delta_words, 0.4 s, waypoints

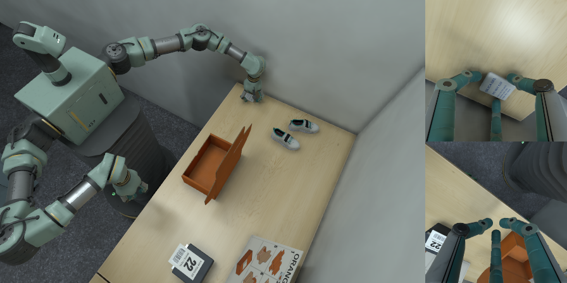R -325 916 276, 0 100 0, 42 0 91, 15, tips 0 -16 147, 13 8 147, -13 8 147. L 162 1097 843, 0 100 0, -86 0 -51, 59, tips 0 30 146, 33 -19 146, -39 -22 146. Base. Camera 1111, -3 88 47, 100 4 0

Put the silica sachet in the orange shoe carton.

R right 0 close 1t500500500i500500500m499500500 L left 1 down 3 tipaway 0 close 8t500494500i495503500m500500501 B500500500
